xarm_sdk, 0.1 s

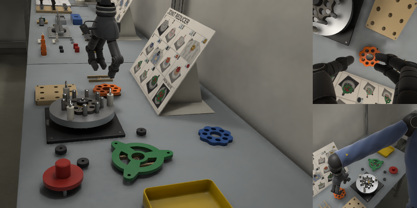R 626 -346 95, 1 0 -100, -3 100 0, 54, tips 0 -40 168, 15 36 165, -15 36 165. Base. Camera 140 -1259 450, 56 72 -41, 81 -58 8
arm.set_servo_cartesian([625.9, -346.1, 95.4, 180.0, 0.3, -178.1])
arm.set_gripper_position(301)
arm.move_thumb(0.0, -40.4, 167.7)
arm.move_index(15.2, 36.1, 164.6)
arm.move_middle(-15.2, 36.0, 164.7)
base.move(0.0, 0.0, 0.0)

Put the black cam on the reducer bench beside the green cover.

arm.set_servo_cartesian([612.8, -358.5, 115.5, 180.1, -0.2, -156.8])
arm.set_gripper_position(211)
arm.move_thumb(0.0, -31.6, 158.6)
arm.move_index(15.2, 29.2, 159.7)
arm.move_middle(-15.2, 30.1, 159.9)
base.move(0.0, 0.1, 0.0)
